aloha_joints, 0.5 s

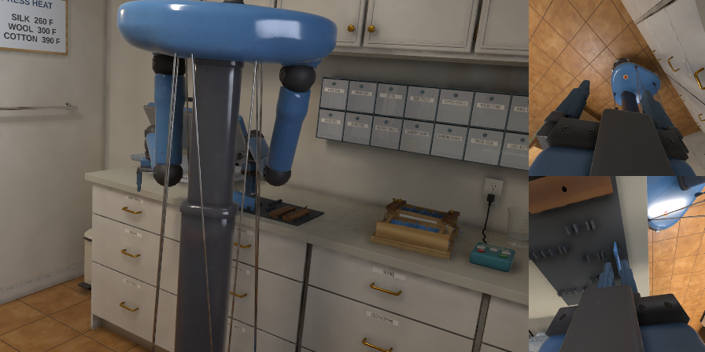R joints -26 12 99 0 -110 141, 459 -31 93, 0 0 -100, -91 42 0, 16. L joints 30 -14 127 0 -113 -15, 300 343 91, 0 0 -100, 26 -97 0, 94. Torso joints 824. Base. Camera -1530 -348 591, 97 13 -21, 15 -99 9
[0.524, -0.249, 2.214, 0.000, -1.966, -0.262, 1.00, -0.453, 0.204, 1.724, -0.001, -1.923, 2.455, 0.17, 0.824, 0.000, 0.000, 0.000]

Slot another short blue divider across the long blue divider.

[0.525, -0.248, 2.213, 0.001, -1.966, -0.262, 1.00, -0.463, 0.214, 1.683, -0.002, -1.899, 2.448, 0.17, 0.824, 0.000, 0.000, 0.000]
